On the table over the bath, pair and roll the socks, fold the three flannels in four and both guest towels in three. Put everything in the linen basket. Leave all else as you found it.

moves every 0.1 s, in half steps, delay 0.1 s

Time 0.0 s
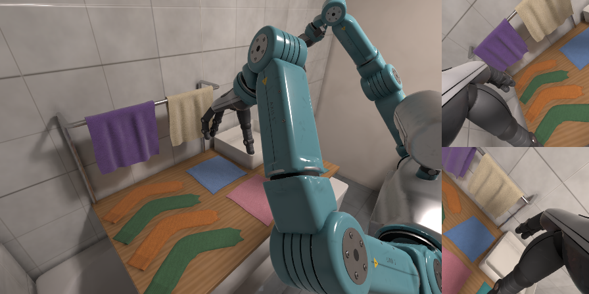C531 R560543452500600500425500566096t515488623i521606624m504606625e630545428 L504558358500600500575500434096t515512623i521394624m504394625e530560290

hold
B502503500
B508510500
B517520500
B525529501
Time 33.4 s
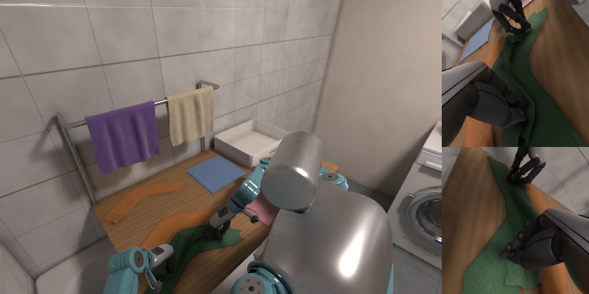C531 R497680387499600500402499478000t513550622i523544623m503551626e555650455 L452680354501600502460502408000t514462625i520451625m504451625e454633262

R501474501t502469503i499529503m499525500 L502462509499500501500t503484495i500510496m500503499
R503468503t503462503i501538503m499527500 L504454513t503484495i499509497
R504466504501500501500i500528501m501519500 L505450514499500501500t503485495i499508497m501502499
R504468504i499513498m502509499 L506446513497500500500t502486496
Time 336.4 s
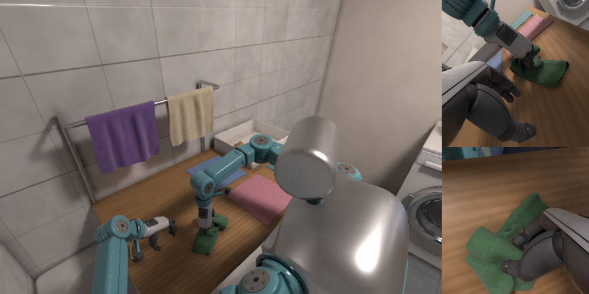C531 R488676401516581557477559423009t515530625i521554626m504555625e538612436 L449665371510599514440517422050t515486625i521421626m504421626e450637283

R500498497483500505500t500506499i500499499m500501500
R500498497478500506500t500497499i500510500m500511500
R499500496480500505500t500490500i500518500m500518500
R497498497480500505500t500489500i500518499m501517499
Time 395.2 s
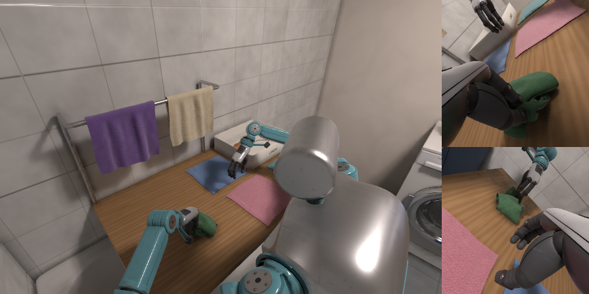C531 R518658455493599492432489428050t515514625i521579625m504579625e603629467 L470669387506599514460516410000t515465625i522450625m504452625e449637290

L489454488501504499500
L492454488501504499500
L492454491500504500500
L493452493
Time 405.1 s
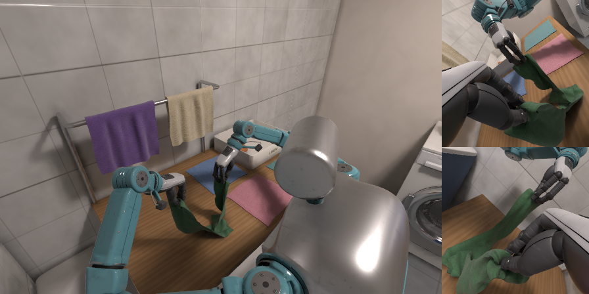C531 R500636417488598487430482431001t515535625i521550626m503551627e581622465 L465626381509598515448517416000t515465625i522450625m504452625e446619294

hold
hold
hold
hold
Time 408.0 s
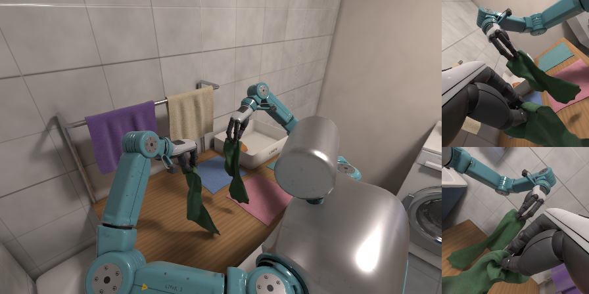C531 R513598435477594474438466430001t515535625i521550626m503551627e588610466 L477601396517595526447531421000t515465625i522450626m504452625e446608312

R525488537e524494503 L529486538504502496500
R525492537 L530488540
R524494535 L530492540504502499500
R524494535499500501500 L529492541
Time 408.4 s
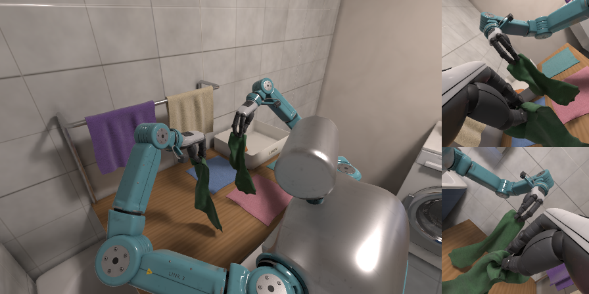C531 R519596442476593473438464430000t515535625i521550626m503551627e592610467 L484598404519594528446534423000t515465625i522450626m504452625e448607320

R524494532 L530494540504500499500e510488529
R524496532 L530496540503502497500
R521496532499500501500 L530496540503502497500
R521498532 L532498541
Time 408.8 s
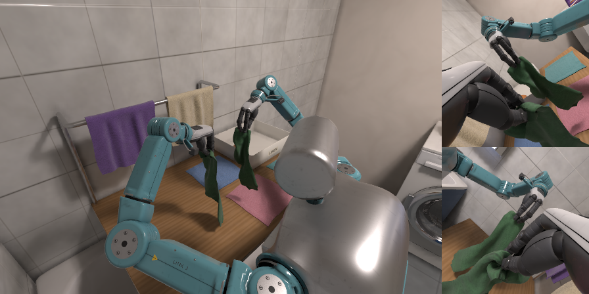C531 R523595449475593472439463430000t515535625i521550626m503551627e595610467 L490597413521593529446536424000t515465625i522450626m504452625e451605328

R522500531 L532500541504500499500
R521500529 L530500540
R518500527 L530500540
R518500527 L532500541500500500500
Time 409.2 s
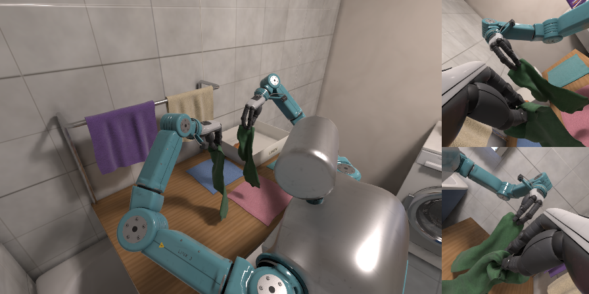C531 R528595456475593472439462431000t515535625i521550626m503551627e597610467 L497597422522593531446537425000t515465625i522450626m504452625e454603335

R520500525 L532502541
R517500522 L529502536
R512500519 L524502530
R509500513 L517502522e513488518
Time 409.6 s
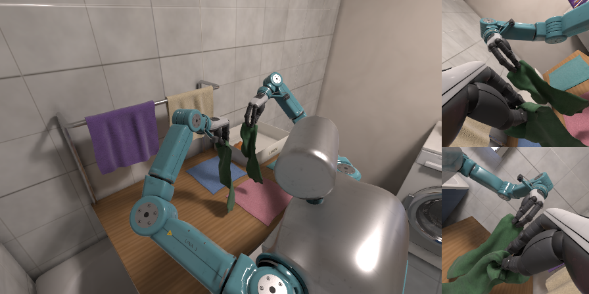C531 R532595461475593472439462431000t515535625i521550626m503551627e598609467 L503597430521593530446537424000t515465625i522450626m504452625e459602342

R507500510 L512502516
L507500507
L503502503
hold
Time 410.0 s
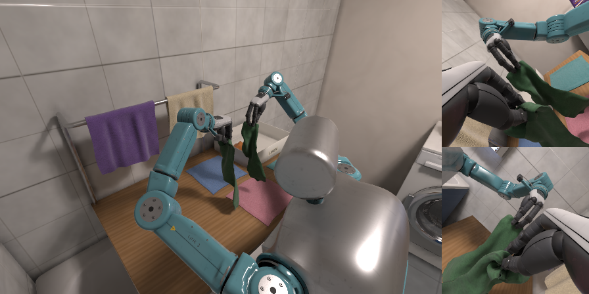C531 R532595462475593472439462431000t515535625i521550626m503551627e598609467 L505598432521593531446537424000t515465625i522450626m504452625e460601344

L500500500
hold
hold
hold
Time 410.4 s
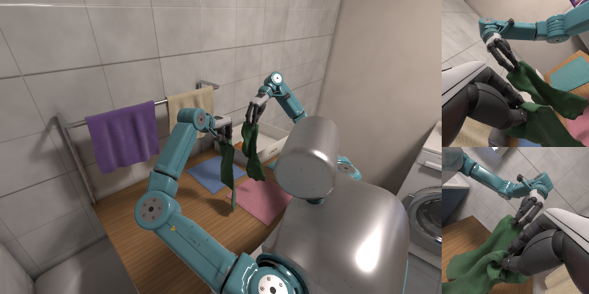C531 R532595462475593472439463431000t515535625i521550626m503551627e598609467 L505598432521593531446537425000t515465625i522450626m504452625e460601344

hold
hold
hold
hold
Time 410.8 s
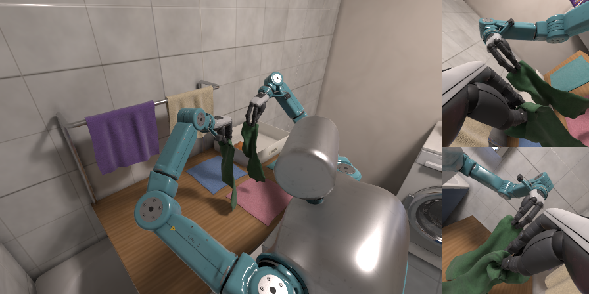C531 R532595462475593472439463431000t515535625i521550626m503551627e598609467 L505598432521593531446537425000t515465625i522450626m504452625e460601344

hold
hold
hold
hold
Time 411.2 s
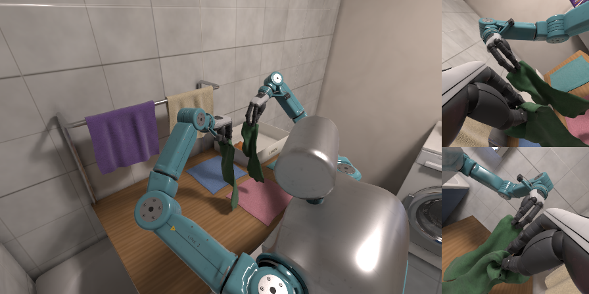C531 R532595462475593472439463431000t515535625i521550626m503551627e598609467 L505598432521593531446537425000t515465625i522450626m504452625e460601344

hold
hold
hold
hold
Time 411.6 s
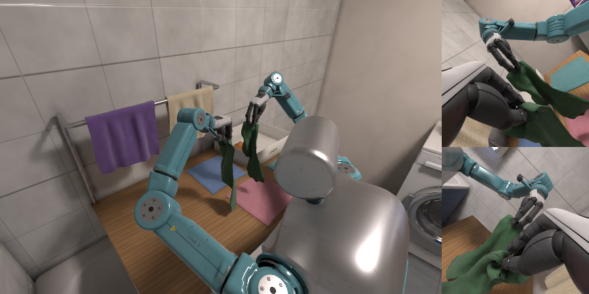C531 R532595462475593472439463431000t515535625i521550626m503551627e598609467 L505598432521593531446537425000t515465625i522450626m504452625e460601344

hold
hold
hold
hold
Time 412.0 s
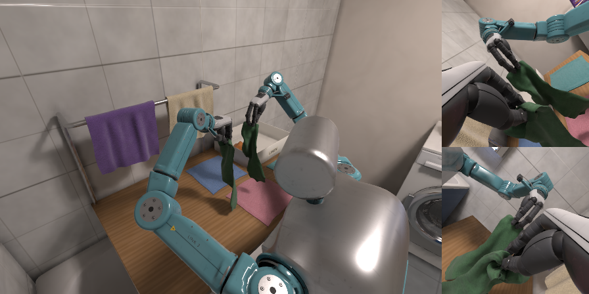C531 R532595462475593472439463431000t515535625i521550626m503551627e598609467 L505598432521593531446537425000t515465625i522450626m504452625e460601344

hold
hold
hold
hold
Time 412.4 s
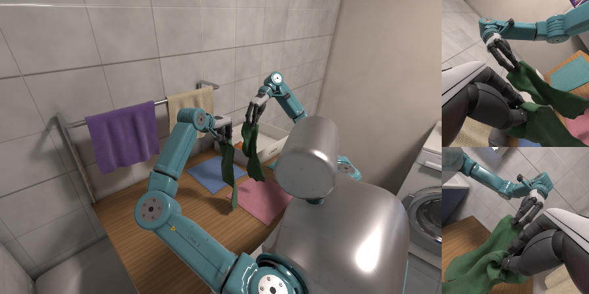C531 R532595462475593472439463431000t515535625i521550626m503551627e598609467 L505598432521593531446537425000t515465625i522450626m504452625e460601344

hold
hold
hold
hold
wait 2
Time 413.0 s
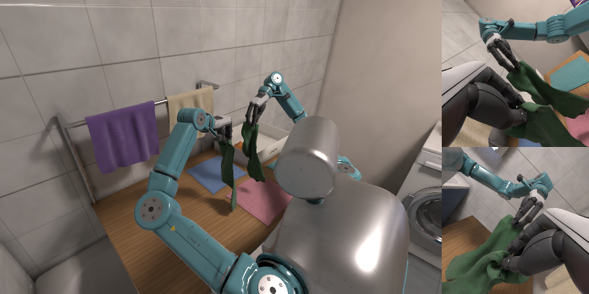C531 R532595462475593472439463431000t515535625i521550626m503551627e598609467 L505598432521593531446537425000t515465625i522450626m504452625e460601344

hold
hold
hold
L495506497
L488514492499502501500
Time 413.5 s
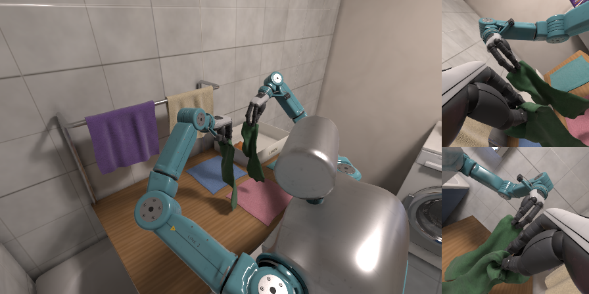C531 R532595462475593472439463431000t515535625i521550626m503551627e598609467 L505598432521593531446537425000t515465625i522450626m504452625e460601343

L479522489499504501500
L477528486497504500500
L474532483497504500500
L474532480499504501500
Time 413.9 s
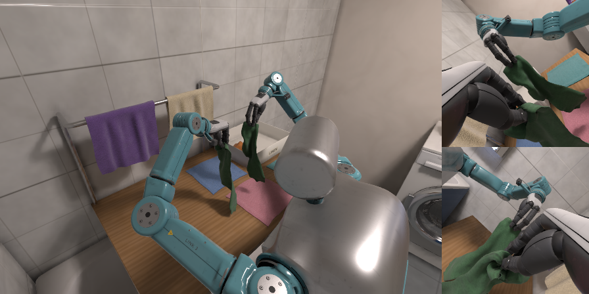C531 R532595462475593472439463431000t515535625i521550626m503551627e598609467 L501603429522593529444536425000t515465625i522450626m504452625e457606341

L476532479499504501500
L477532477
L476532479497502503500
L474532477
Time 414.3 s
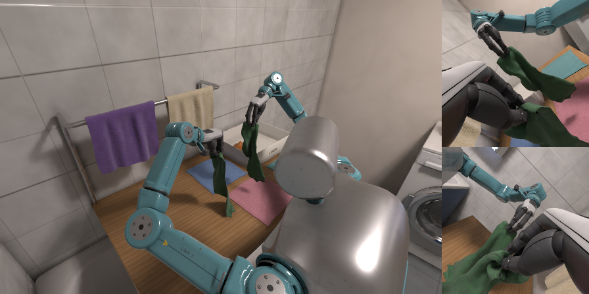C531 R532595462475593472439463431000t515535625i521550626m503551627e598609467 L495610425522594528442535426000t515465625i522450626m504452625e454611336

L476532476499502501500
L476532476497502500500
L477532477
L477532477499502501500e487516471
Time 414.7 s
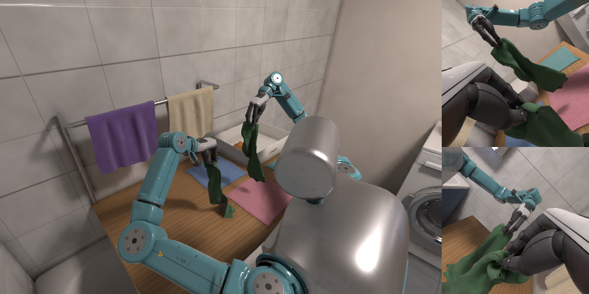C531 R532595462475593472439463431000t515535625i521550626m503551627e598609467 L490617420521594526441533426000t515465625i522450626m504452625e451616330

Re507496499 L476532476499502501500
L477532475
L480532475499500501500
L480532475497498503500
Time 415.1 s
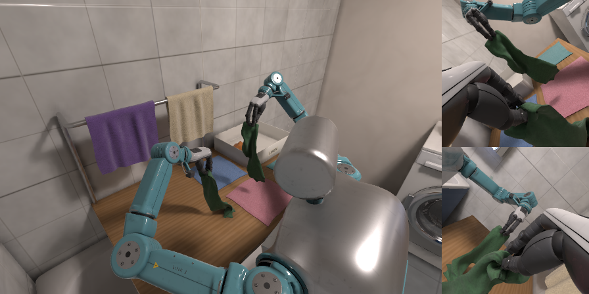C531 R532595462475593472439463431000t515535625i521550626m503551627e599608467 L485624414521595525440532427000t515465625i522450626m504452625e449620324

L480532475
L480532475
L480532475499500501500
L479532473497498500500
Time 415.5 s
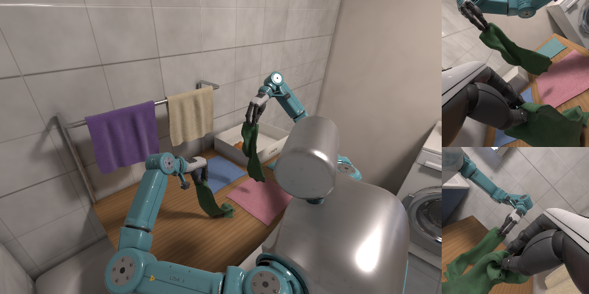C531 R532595462475593472439463431000t515535625i521550626m503551627e599609467 L481631409519595524440531426000t515465625i522450626m504452625e447625317

L482534473
L482532473499498501500
L482532473
L482532473499498501500
